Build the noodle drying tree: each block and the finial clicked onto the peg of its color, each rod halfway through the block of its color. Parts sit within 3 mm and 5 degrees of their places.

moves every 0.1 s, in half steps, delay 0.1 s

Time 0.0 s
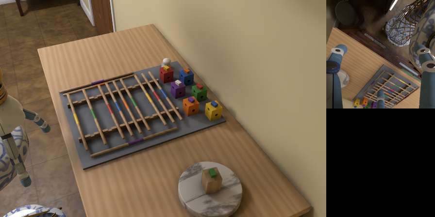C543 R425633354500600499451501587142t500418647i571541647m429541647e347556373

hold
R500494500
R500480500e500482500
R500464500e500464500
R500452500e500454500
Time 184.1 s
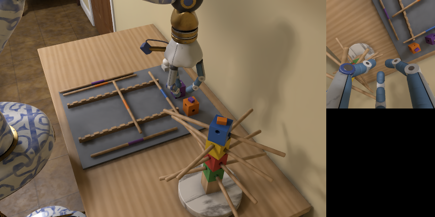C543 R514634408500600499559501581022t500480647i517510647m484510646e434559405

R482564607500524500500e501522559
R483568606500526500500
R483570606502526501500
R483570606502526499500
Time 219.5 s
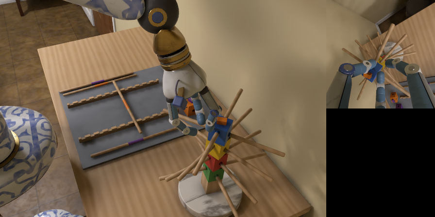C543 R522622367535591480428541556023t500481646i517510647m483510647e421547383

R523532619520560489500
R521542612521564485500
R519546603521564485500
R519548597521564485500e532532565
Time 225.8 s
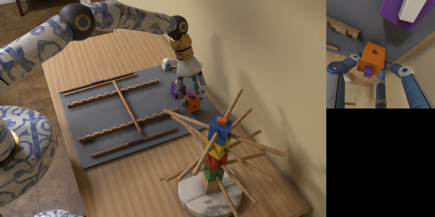C543 R533683458531590470590483541029t500449652i508504647m494504646e445602439

R503408445501482502500
R504400424501476502500
R503400414501472504500
R502402409499468504500
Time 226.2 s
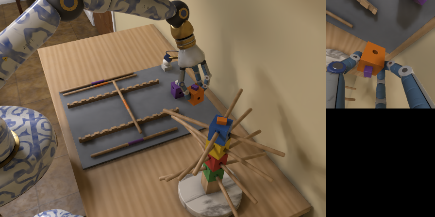C543 R533665447534591475584483552029t500449652i508504647m494504646e441583432

R505404406499466502500
R506408404499464502500
R505410400499464502500
R506412398498464501500
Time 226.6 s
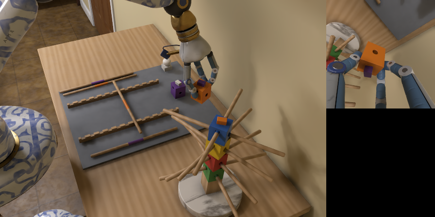C543 R534645428537591484569485571029t500449652i508504647m494504646e436564415

R505414400498464499500
R506416398498464499500
R507418394499466498500
R507422392499470498500
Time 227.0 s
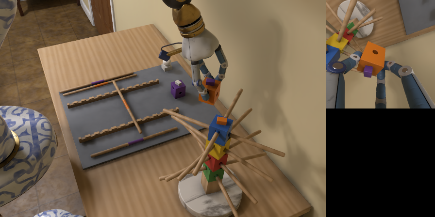C543 R535630410540591492551485585029t500449652i508504647m494504646e431554399

R506432396499474498500
R505452408499480498500
R505476422499486498500
R503502453498490499500
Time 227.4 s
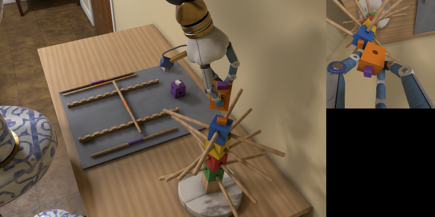C543 R536614386543590500531485594029t500449652i508504647m494504646e428551387

R501520480
R501520496
hold
hold
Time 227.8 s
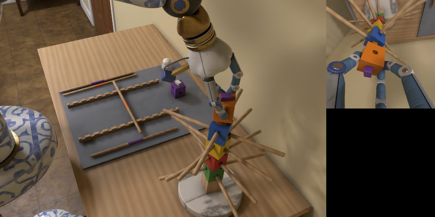C543 R537616380543590501527486595029t500449652i508504647m494504646e429551384

hold
R498504499495502503500
R497506497492502506500
R501510498495502505500
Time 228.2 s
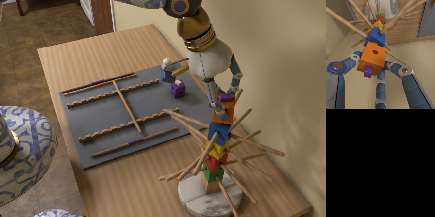C543 R537616379542591500527487595029t500449652i508504647m494504646e429551384

R504512499
R502516499
R500516500
R498510499
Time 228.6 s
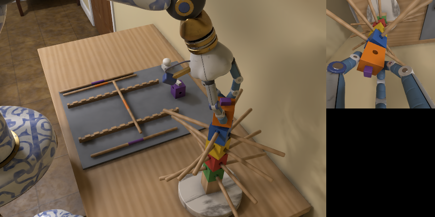C543 R537619379541591497529490595029t500449652i508504647m494504646e430552385

R498504499
hold
R500500500
Rt500491499i503502500m497502500
Rt500488499
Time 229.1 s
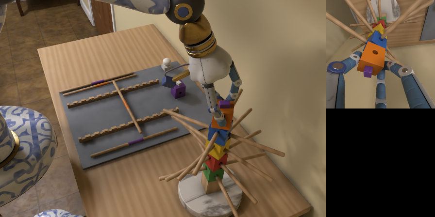C543 R537620379541591497528490595029t500449652i508504647m494504646e430552385

hold
Rt500490498i503502500m497501500
Rt500493498i503502500m497501500
Rt500494498i503502500m497501500
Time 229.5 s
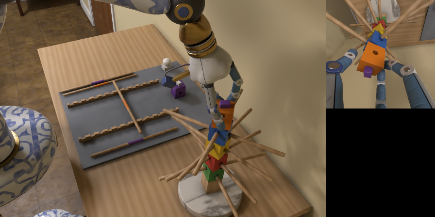C543 R537620379541591497528490595041t500437650i511506647m491506646e430552385

Rt500496499i503502500m497502500
Rt500501499i503502500m497502500
Ri503502500m496502500
Rt500503500i503502500m496502501
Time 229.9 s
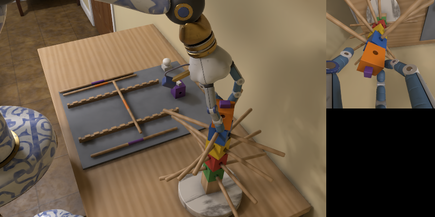C543 R537620379541591497528490595050t500431649i514508647m488508645e431552385

Rt500504500i504502500m495502501
Rt500504499i504502500m495502501
Rt500504499i504503500m495502501
R500496500t500521498i519511500m481511500
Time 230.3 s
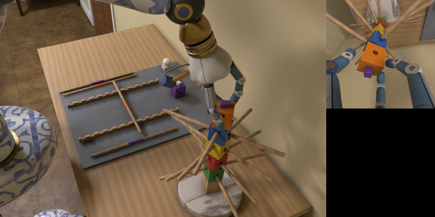C543 R537620379541591497528490595054t500436648i518510647m483510646e431552385

R499480498t500514499i523513500m476514500
R497462495t500504499i525514500m475515500
R498448493t500494500i517510500m483510500
R501444496t500494500
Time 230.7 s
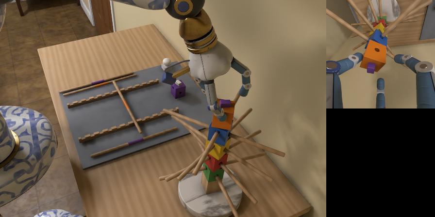C543 R537618379541591497528490595070t500451647i535520647m465520647e430552385

R506460516
R510480538
R511494544
R509498536
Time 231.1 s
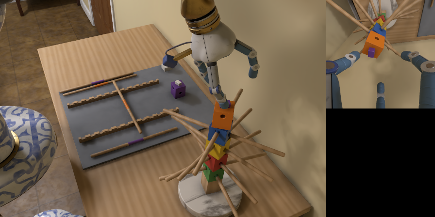C543 R537608382541591497529490595094t500445647i548528647m453527647e431552386

R505500520
hold
hold
hold
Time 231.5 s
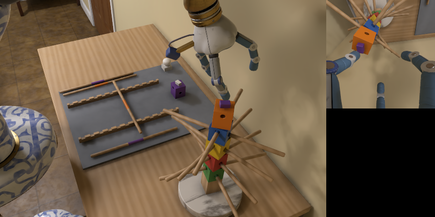C543 R539608387540591497529490595094t500445647i548528647m453528647e432553387

R502508499
R502518499
R502522499
R500518500
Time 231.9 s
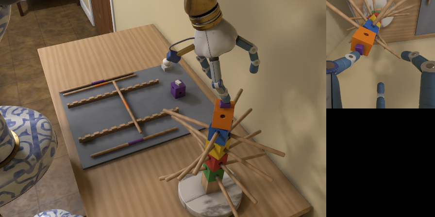C543 R539610386541591497529490595094t500445647i548528647m453528647e432553387

R502518501
R504522501
R504522501
R504520501504500501500
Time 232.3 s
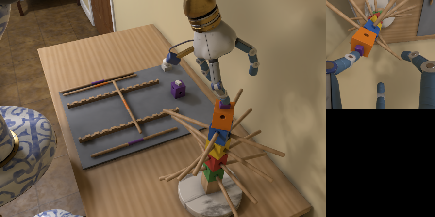C543 R539611386541591495528492596094t500445646i548528647m453528647e432553388

hold
R504518501
Rt500499501
R502512501
R502506501
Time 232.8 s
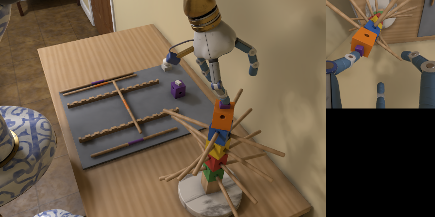C543 R539611386541591494528494596094t500445646i548528647m453528647e432554388

R502500501
R500494500t500499501
R498486499
R498480499
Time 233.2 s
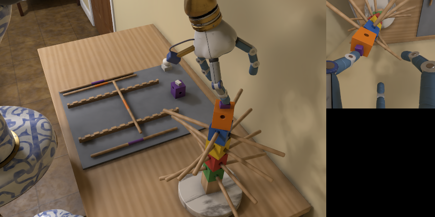C543 R539611386540591496528492596094t500444647i548528647m453528647e432554388

R498484499t500501500
hold
Rt500501499
hold
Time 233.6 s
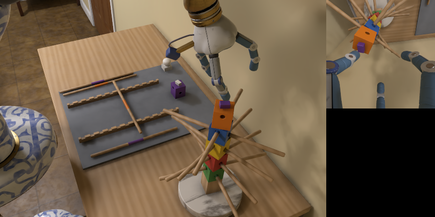C543 R539608386540591497528491595094t500445647i548528647m453528647e432553387

R496500501t500502500i499499500m502499500
R478498504502502501500t500507500i494496499m506496499
R455500512503506503500t500511500i491494499m510494499
R428514534505510505500t500510500i490494500m510494500
R415534559506514508500t500511500i489494500m510494500
